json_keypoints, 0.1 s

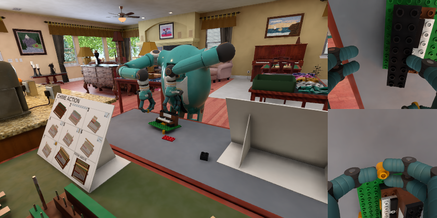R 420 -38 73, -9 2 -100, -99 13 9, 6, tips 0 -14 130, 12 9 131, -12 9 130. L 363 105 93, 2 -1 -100, 98 -18 2, 63, tips 0 41 141, 12 -39 139, -12 -39 139. Base. Camera 1183 609 436, -78 -53 -33, -55 83 -4
{"right": {"points": [430.6, -40.0, 192.9, 432.5, -39.6, 72.2, 407.2, -36.3, 74.5], "thumb": [0.0, -13.9, 129.8], "index": [11.5, 8.7, 130.5], "middle": [-11.5, 9.0, 130.4]}, "left": {"points": [361.2, 105.6, 212.9, 404.0, 97.3, 93.7, 322.3, 112.0, 92.2], "thumb": [0.0, 41.4, 140.7], "index": [11.5, -38.8, 138.8], "middle": [-11.5, -38.8, 139.0]}, "base": [0.0, 0.0, 0.000]}

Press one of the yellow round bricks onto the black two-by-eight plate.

{"right": {"points": [430.6, -40.0, 192.8, 429.7, -39.2, 72.4, 410.0, -36.6, 74.2], "thumb": [0.0, -8.7, 127.3], "index": [11.5, 3.7, 128.2], "middle": [-11.5, 2.3, 126.4]}, "left": {"points": [361.9, 106.5, 213.8, 406.6, 97.7, 94.5, 320.5, 113.2, 93.1], "thumb": [0.0, 43.4, 142.7], "index": [11.5, -40.8, 142.8], "middle": [-11.5, -40.8, 143.0]}}
